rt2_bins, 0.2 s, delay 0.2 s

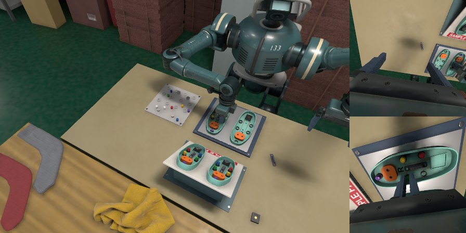R 395 -25 35, 0 1 -100, -100 -3 0, 10. L 470 342 271, 0 -1 -100, 0 -100 1, 110. Base. Camera 1094 148 897, -54 -33 -77, -52 86 -1

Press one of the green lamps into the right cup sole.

0 128 128 131 128 128 128 196 128 128 128 128 128 128 0 128 128 128
